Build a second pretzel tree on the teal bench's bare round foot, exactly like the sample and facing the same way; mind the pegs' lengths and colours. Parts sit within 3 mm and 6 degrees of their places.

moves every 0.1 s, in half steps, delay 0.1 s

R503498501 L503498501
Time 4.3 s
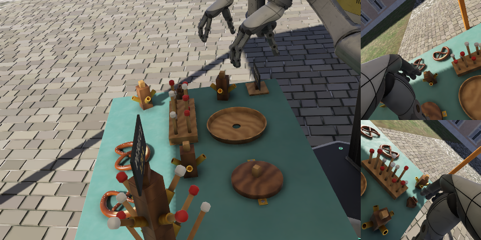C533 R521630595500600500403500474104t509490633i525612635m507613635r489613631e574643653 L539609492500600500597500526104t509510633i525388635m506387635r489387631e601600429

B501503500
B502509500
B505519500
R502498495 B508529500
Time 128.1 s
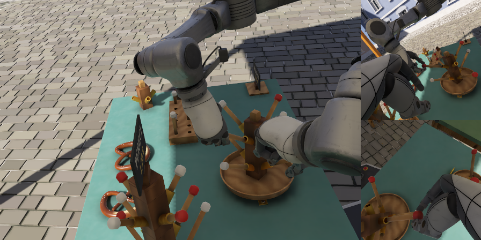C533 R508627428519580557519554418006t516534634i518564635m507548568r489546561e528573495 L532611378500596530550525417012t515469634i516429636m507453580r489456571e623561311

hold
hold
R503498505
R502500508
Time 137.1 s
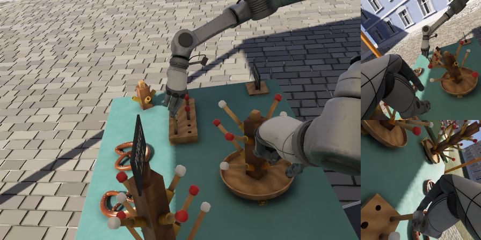C533 R473660514463593500499500400006t516533634i517564635m507547575r489544567e560599583 L532611379500596529550525417012t515469634i516429636m507453580r489456571e623561311

R507420492500496500500t501515496m500500497r500501497
R517408485503494501500t501515496m500500497r500501497
R530402474506492504500t501515495m500500497r500501497
R539402465509488505500t501515495m500500497r500501498
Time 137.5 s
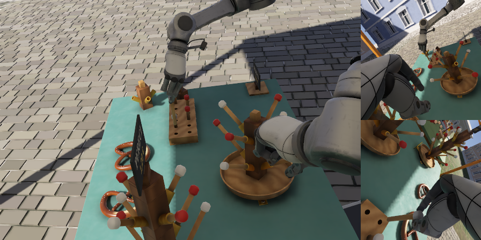C533 R474644512462592500502501400006t516533634i517564635m507547571r489545563e559590585 L532611379500596529550525417012t515469634i516429636m507453580r489456571e623561311

R546404457509484505500t501515495m500501497
R550406451510482506500t501514496r500502499
R553410449512482505500t501514496
R554412447513482505500t501515496
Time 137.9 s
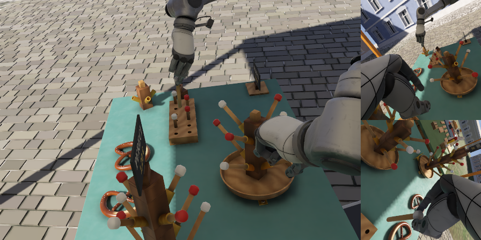C533 R482625504458591502511508401006t516534634i517564635m507548568r489546561e558577587 L532611379500596530550525417012t515469634i516429636m507453580r489456571e623561311

R556414446513482505500t501515496
R558416445513482505500t501515496
R559416444513480505500t501515496
R559418442513480505500t500515496
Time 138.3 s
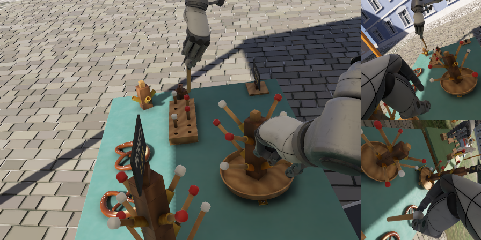C533 R493607493453588506523518404006t516534634i517564635m507548568r489547560e554567584 L532611379500596529550525417012t515469634i516429636m507453580r489456571e623561311

R561424439514480506500t500515496
R566430434516480505500t500515495
R573442431519478506500t500515495
R576454427521476506500t500515495
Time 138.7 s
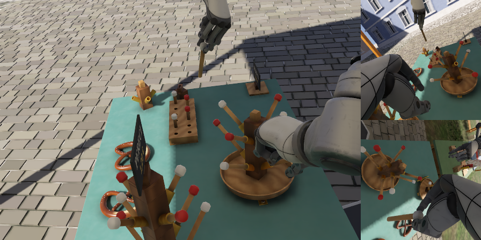C533 R505591481448585508535529411006t516534634i517564635m507548568r489547560e546559575 L532611379500596529550525417012t515469634i516429636m507453580r489456571e623561311

R580470423521476507500t500515496
R581486420523476506500t500515496
R582506422523476506500t500515496
R580524423523476506500t500515496
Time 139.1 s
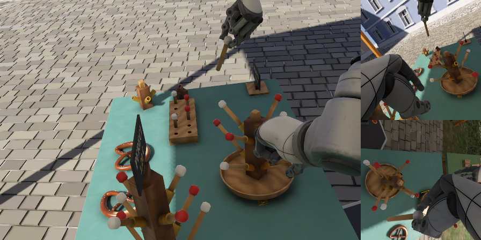C533 R521585465442581512547545424006t516534634i517564635m507548568r489547560e536552557 L532611378500596529550525417012t515469634i516429636m507453580r489456571e623561311

R576542427522478505500t500515495
R573554431520478504500t500515495
R569564437520480504500t500515495
R567568441520482504500t500515496
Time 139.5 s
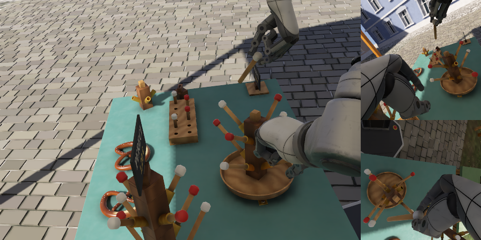C533 R536593449437576515556558441006t516534634i517564635m507548568r489547560e528550533 L532612378500596530550525417012t515469634i516429636m507453580r489456571e623561311

R563570442520484504500t500515496
R561572443518482505500t500515496
R560574446518482505500t500515496
R554576451517484503500t500515495
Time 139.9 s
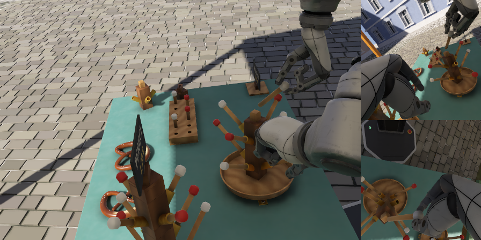C533 R549607436432571518560568458006t516534634i517564635m507548568r489547560e526554508 L532611378500596530550525417012t515469634i516429636m507453580r489456571e623561311

R542576464517486503500t500515495
R529572477514488502500t500515495
R511554495507492501500t500515496
R495532509t500515496
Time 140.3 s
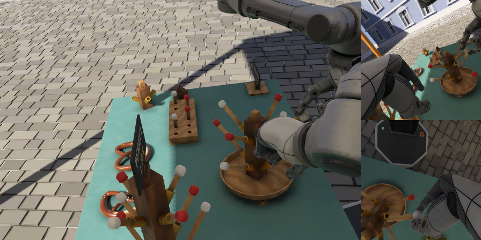C533 R557623428429567520562574474006t516534634i517564635m507548568r489547560e529562490 L532612378500596530550526417012t515469634i516429636m507453580r489456571e623561311

R493512512t500515496
Rt500515496
Rt500515495
R503498501t500515495
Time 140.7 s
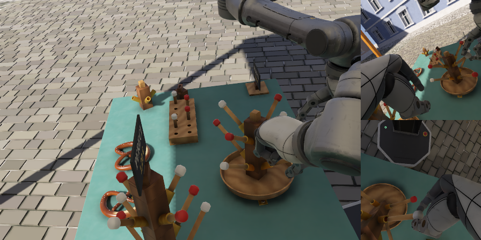C533 R556628429428567519562574475006t516534634i517564635m507548568r489547560e529565490 L532611379500596530550525417012t515469634i516429636m507453580r489456571e623561311

Rt499515495
Rt499515496
R501498506t499515496
R502498508t499515496
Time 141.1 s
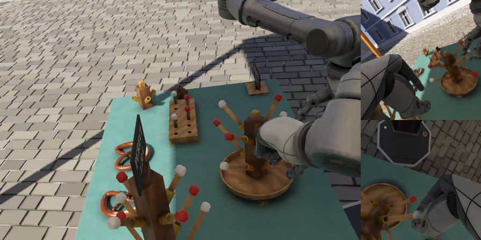C533 R556628428428567519562574475006t516534634i517564635m507548568r489547560e529565491 L532611378500596530550526417012t515469634i516429636m507453580r489456571e623561311

Rt499515495
R502500504t499515495
Rt499515495
Rt499515496
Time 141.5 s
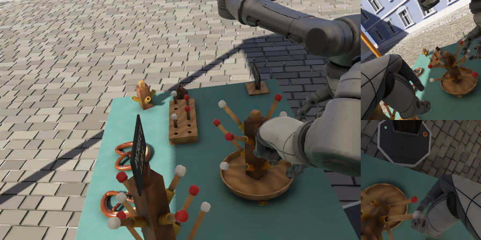C533 R556628429428567519562574475006t516534634i517564635m507548568r489547560e529565491 L532611378500596530550526417012t515469634i516429636m507453580r489456571e623561311

Rt499515496
R501498502502500499500t499515496
Rt499515495
R498502505t499515495
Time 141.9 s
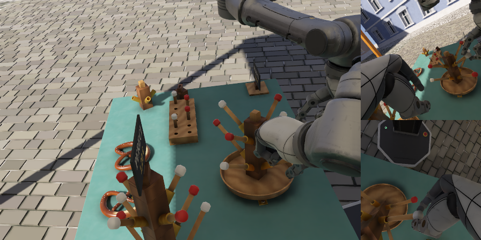C533 R556628429429567519563574475006t516534634i517564635m507548568r489547560e529565491 L532611378500596530550526417012t515469634i516429636m507453580r489456571e623561311

R497504508t499515495
R495506509t499515496
R497504508t499515496
R496504506t499515496
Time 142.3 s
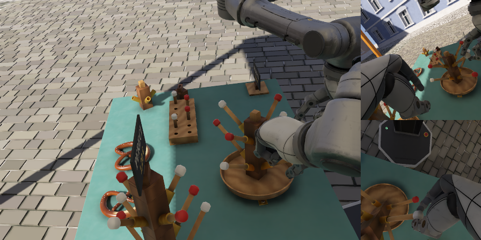C533 R556629430429567520563574475006t516534634i517564635m507548568r489547560e528565492 L532611378500596530550526417012t515469634i516429636m507453580r489456571e623561311

R496504506t499515495
Rt499515495
Rt499515495
Rt499515496i503485495
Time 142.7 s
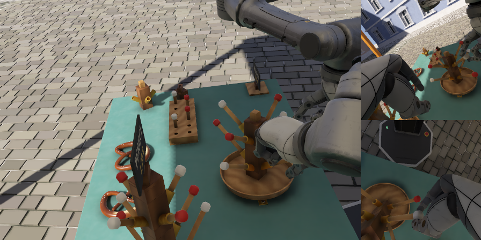C533 R555630431429567520563574475006t516534634i517564635m507548568r489547560e528566493 L532611378500596530550526417012t515469634i516429636m507453580r489456571e623561311

Rt499515496
R498500505t499515496
R493508512t499515495
R488516517t499515495
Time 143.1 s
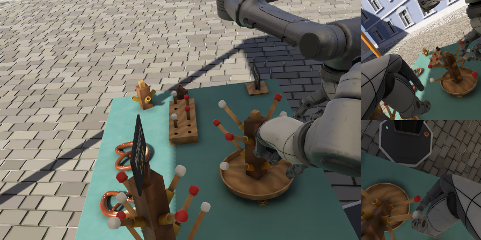C533 R554630431429567520563574475006t516534634i518564636m507548568r489547560e528566493 L532611378500596530550526417012t515469634i516429636m507453580r489456571e623561311

R489520514502502504500t499515495
R494516510505500506500t499510497i501490497
R498508505t500502500i500498500
R501502502501500502500t500499500i500501500
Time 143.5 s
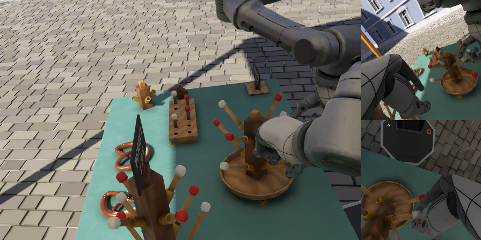C533 R552634433427565521561575476007t516533634i518564636m507548568r489547560e528568495 L532611378500596530550525417012t515469634i516429636m507453580r489456571e623561311

hold
Ri500501500
Rt500499500i500501500
Rt500496500i500504500
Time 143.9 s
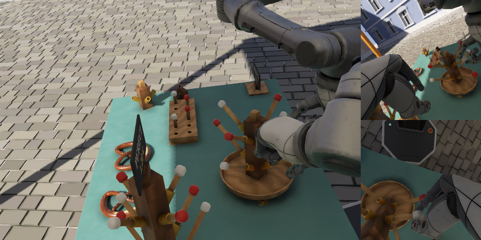C533 R552634433427565522561576477009t515532634i518566636m507548568r489547560e528568495 L532611378500596530550526417012t515469634i516429636m507453580r489456571e623561311

Rt499493500i499509499m500499505r500498504
Rt499495500m499499506r500497507
Rt500498500i499505500m499500506r500497507
Rm500500507r500499506
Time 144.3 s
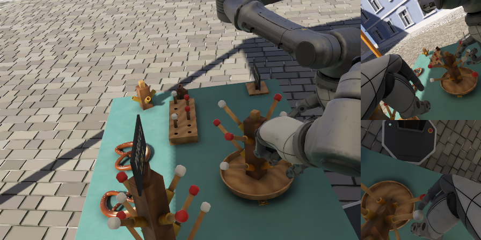C533 R552634433427565522561576477018t515526634i517573635m507547572r489545564e528568495 L532611378500596530550526417012t515469634i516429636m507453580r489456571e623561311

Rt500501500r500500504
R504494500m500499504r500500503
R513484491m500500502
R526470481t500497500i500502500
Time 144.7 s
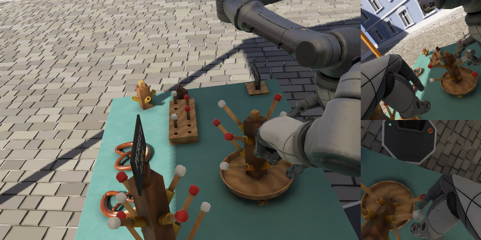C533 R552634433427565521561576477019t515527634i517575636m507547579r489544570e528568494 L532611378500596530550526417012t515469634i516429636m507453580r489456571e623561311

R538452468502498499500t499494500i499506500
R539442470505494497500t499491500i500509500
R521442497510486493500t499490500i500510500
R493452530516478488500t499491500i500509500
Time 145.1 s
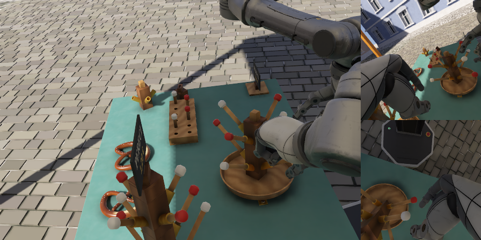C533 R558625427427565521562576479027t514521634i516581636m507547580r489544571e530563486 L532611378500596530550526417012t515469634i516429636m507453580r489456571e623561311

R462476563520472486500i500505500
R440496583521470488500
R433510591522472489500
R432514589520472490500
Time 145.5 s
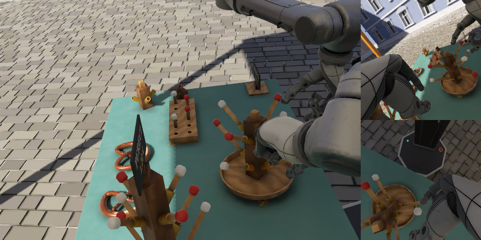C533 R552620437430569516570571501040t512513634i516589636m507547580r489544571e527560497 L532611378500596530550526417012t515469634i516429636m507453580r489456571e623561311

R430516590520472490500
R431516592520472490500
R431516592520472490500
R429516592520472490500
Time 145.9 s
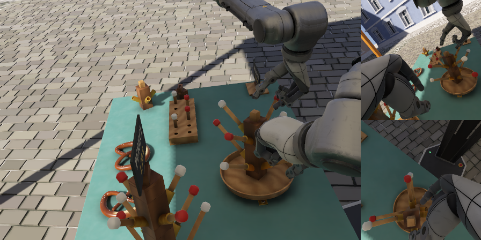C533 R538623455432573511573564525040t512512634i516589636m507547580r489544571e526560517 L532611378500596530550526417012t515469634i516429636m507453580r489456571e623561311

R429516592518470491500
R431516592519470493500
R431516592519470493500
R431514592517470494500
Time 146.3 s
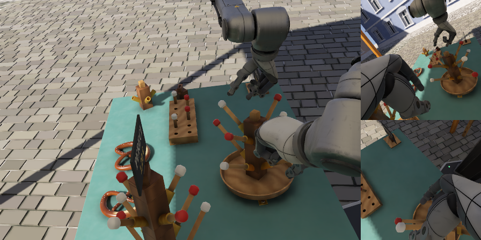C533 R524627474436576507569554548040t512512634i516589636m507547580r489544571e528559535 L532611378500596530550526417012t515469634i516429636m507453580r489456571e623561311

R431516592517470494500
R431516592518470496500
R431516592518468496500e523482556
R430514590516468497500
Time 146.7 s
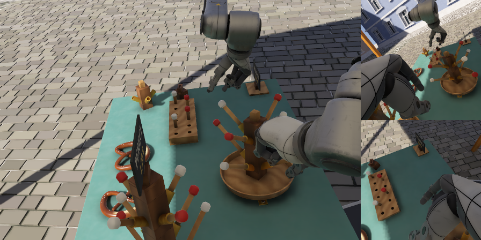C533 R509630492439579502559544568040t512512634i516589636m507547580r489544571e532556550 L532611378500596530550526417012t515469634i516429636m507453580r489456571e623561311

R429514591516468497500
R431516592516468497500
R431516592514468497500
R431514592514468497500
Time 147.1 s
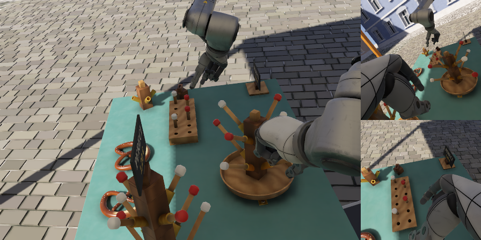C533 R495634510442582497543533584040t512512634i516589636m507547580r489544571e538553561 L532611378500596530550526417012t515469634i516429636m507453580r489456571e623561311

R429514592515468499500
R430514590513466500500
R430516590513466500500
R431514592513466500500e520500528
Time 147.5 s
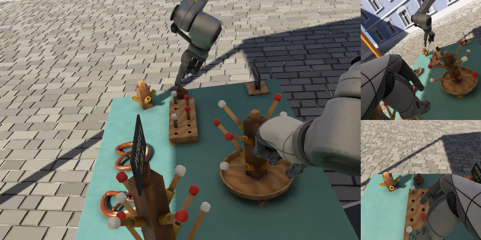C533 R481637528446584492522524595040t512512634i516589636m507547580r489544571e543552570 L532611378500596530550526417012t515469634i516429636m507453580r489456571e623561311

R431514592513466500500e519500524
R430512590512466501500e518502523
R430514590512466503500
R430514590512466503500
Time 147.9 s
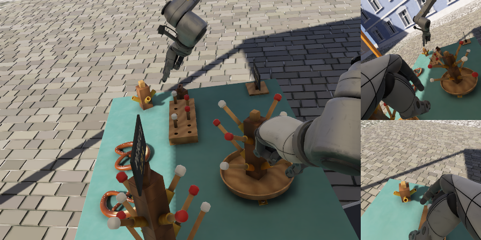C533 R468641544449585488502515599040t512512634i516589636m507547580r489544571e548552576 L532611379500596529550525417012t515469634i516429636m507453580r489456571e623561311

R433516591512466503500
R432516589511466504500
R436520587509468505500
R441526580509470505500
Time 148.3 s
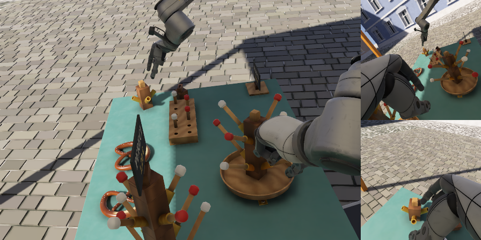C533 R452645565453587482475507597040t512512634i516589636m507547580r489544571e550555579 L532611379500596529550525417012t515469634i516429636m507453580r489456571e623561311

R448536570509474505500
R459542553507478505500
R478538528
R494528510
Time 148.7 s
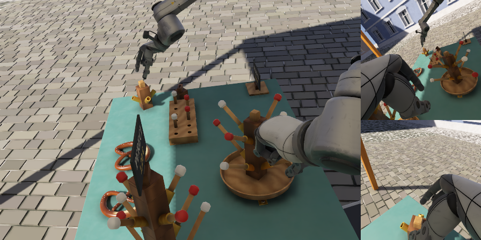C533 R441652579456587478457501590040t512512634i516589636m507547580r489544571e549564578 L532611379500596529550525417012t515469634i516429636m507453580r489456571e623561311

R500512500
hold
R504498498
hold
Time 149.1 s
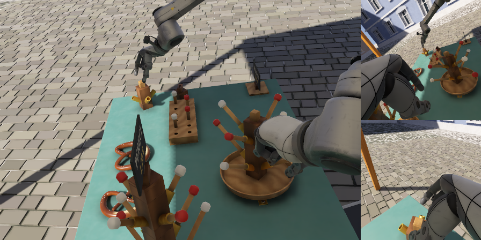C533 R440656581455587478456500590040t512512634i516589636m507547580r489544571e548568577 L532611379500596529550525417012t515469634i516429636m507453580r489456571e623561311

R502504499
R504518498
R504534498
R504542500
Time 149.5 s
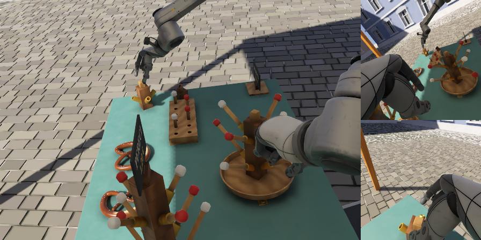C533 R440658580455587478456500590040t512512634i516589636m507547580r489544571e547569577 L532611379500596529550525417012t515469634i516429636m507453580r489456571e623561311

R504542500
R506540499
R504532498
R504518498
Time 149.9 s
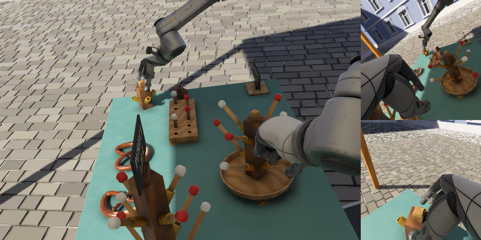C533 R440667581455587478456500590040t512512634i516589636m507547580r489544571e546575574 L532611379500596529550525417012t515469634i516429636m507453580r489456571e623561311

hold
hold
Rt501503500i500498500
Rt501506500i500496500
Rt501505500i500496500
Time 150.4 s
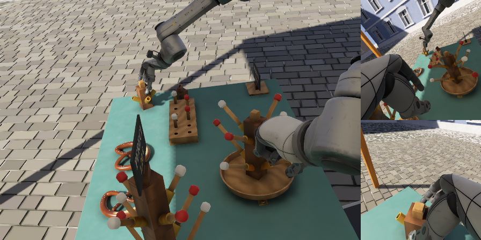C533 R440670581455587478456500590039t512513634i516589636m507547580r489544571e545577573 L532611379500596529550525417012t515469634i516429636m507453580r489456571e623561311

Ri500495500
Rt500501500i500495500
Rt500501500i500495500
Rt501502500i500494500
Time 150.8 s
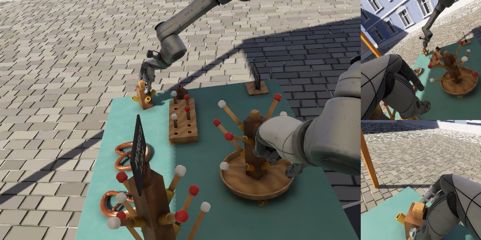C533 R440670581455587478456500590031t513518634i517583636m507547580r489544571e545577573 L532611379500596529550525417012t515469634i516429636m507453580r489456571e623561311

Rt501503500i500494500
Rt501504500i500494500
Rt500499500i500497500
Rt500506499i500493498
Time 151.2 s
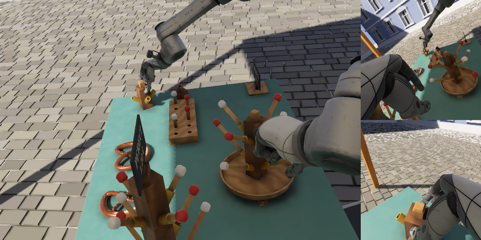C533 R440670581455587478456500590027t513519634i516577636m507547580r489544571e545577573 L532611379500596529550525417012t515469634i516429636m507453580r489456571e623561311

Rt501514497i502486496m500500497r500500497
Rt502522495i503480494
R504496498t501521496m500500496r500500497
R504488498t501521496i502480495m500500497r500500497
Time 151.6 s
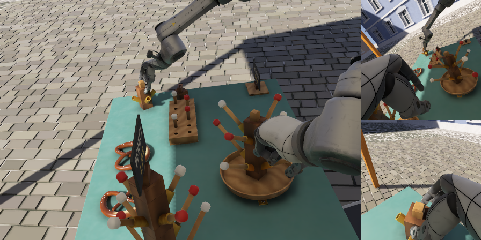C533 R440670581455587478456500590024t514521634i517575635m507547577r489544568e545577573 L532611379500596529550525417012t515469634i516429636m507453580r489456571e623561311

R504470498t502521496m500500497r500500497
R505444497500498500500t502521496m500500497r500500497
R508414494t501521496m500500497r500501497e510442520
R512394488502494499500t501520496m500500497r500501497
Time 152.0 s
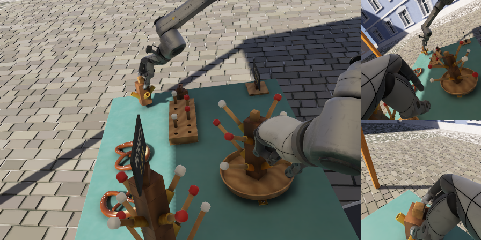C533 R440663580455587478455500589024t514521634i517575635m507547573r489544565e546573575 L531611379500596529550525417012t515469634i516429636m507453580r489456571e623561311

R520386477504490498500t501520496m500500497r500501497
R528390466505486496500t501520495m500500497
R536400451506480495500t501520495m500501498r500501498
R543414439510474493500t501520496m500501498
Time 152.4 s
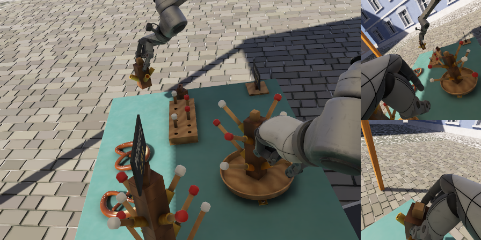C533 R444641575458588477449498586024t514521634i517575635m507547569r489545561e552557582 L532611379500596530550525417012t515469634i516429636m507453580r489456571e623561311

R552432425510468493500t501520496r499502499
R560446417510466493500t501520496
R564460413509462491500t501520496
R565466410509460491500t501520496e520470508
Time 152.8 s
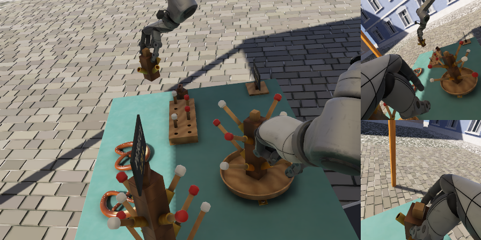C533 R455628560467591476431494573025t514521634i517575635m507548568r489547560e560547587 L532611379500596530550525417012t515469634i516429636m507453580r489456571e623561311

R565470410507460492500t501520496
R565470410507460492500t501521496
R565470410505460491500t501521496
R565470410503460492500t501521496
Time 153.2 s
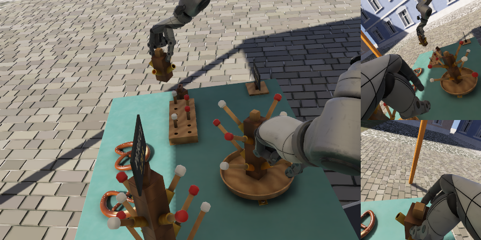C533 R468622541479594474414495551025t514521634i517575635m507548568r488547560e565542590 L532611379500596530550525417012t515469634i516429636m507453580r489456571e623561311

R563470411503460492500t501520496
R563470411501460493500t501520496
R565470410501460493500t501520495
R565470410499460494500t501520495e496484493
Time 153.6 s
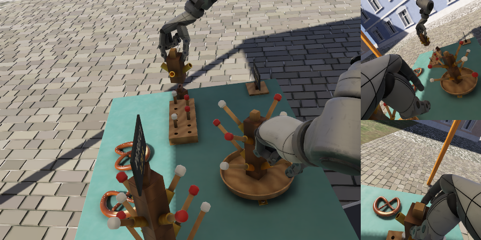C533 R481617523491595471403498525025t514521634i517575636m507548568r488547560e567539591 L532611379500596529550525417012t515469634i516429636m507453580r489456571e623561311

R565470410497458495500t501520496
R563468411496458493500t501520496
R563470411495460494500t501520496
R563472411495460494500t501520496
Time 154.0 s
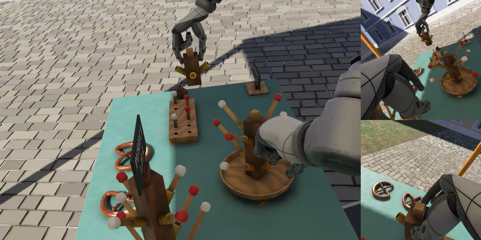C533 R494611505503595470400502497025t514521634i517575636m507548568r488547560e567536590 L532611379500596529550525417012t515469634i516429636m507453580r489456571e623561311

R563472411493460495500t501520496
R565470410491460495500t501520496
R565470410488460495500t501520496e472498476
R565472410488460495500t501520496
